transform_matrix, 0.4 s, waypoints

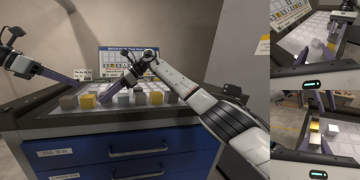R 533 153 282, -11 77 -63, 99 15 1, 42. L 555 288 344, 58 -58 -57, -71 -71 0, 60. Base. Head 2 19. Camera 164 3 447, 94 3 -33, 3 -100 0
right matrix: -0.101 0.989 -0.109 0.533 0.625 0.148 0.766 0.153 0.774 0.009 -0.633 0.282; gripper: 0.042
left matrix: 0.406 -0.706 0.580 0.555 -0.403 -0.708 -0.581 0.288 0.821 0.002 -0.572 0.344; gripper: 0.060
base: 0.000 0.000 0.000
head: 0.028 0.331

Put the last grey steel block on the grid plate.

right matrix: -0.100 0.989 -0.109 0.526 0.625 0.147 0.767 0.154 0.774 0.008 -0.633 0.278; gripper: 0.032
left matrix: 0.404 -0.709 0.579 0.553 -0.404 -0.705 -0.582 0.288 0.821 0.001 -0.571 0.343
head: 0.026 0.332
